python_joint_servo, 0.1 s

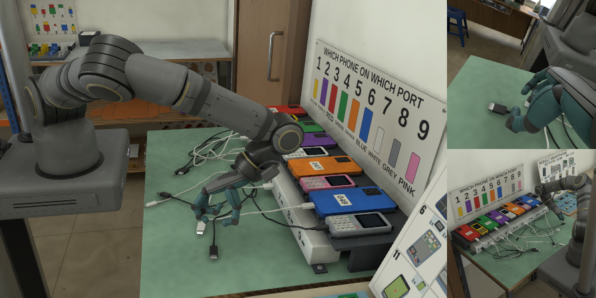R joints 58 61 52 81 128 -105 32, 368 -233 50, -14 -35 -93, -93 36 0, 15, tips 14 20 91, 14 59 92, 6 36 62. Torso joints 564. Base. Camera 297 -776 502, 14 88 -46, 99 -15 1
arm.servo_j([1.006, 1.069, 0.908, 1.419, 2.228, -1.832, 0.562])
arm.gripper.move(0.015)
arm.move_thumb(0.014, 0.020, 0.091)
arm.move_index(0.014, 0.059, 0.092)
arm.move_middle(0.006, 0.036, 0.062)
torso.move(0.564)
base.move(0.000, 0.000, 0.000)

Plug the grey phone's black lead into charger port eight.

arm.servo_j([1.010, 1.071, 0.903, 1.443, 2.199, -1.811, 0.535])
arm.move_index(0.015, 0.059, 0.092)
arm.move_middle(0.006, 0.036, 0.063)
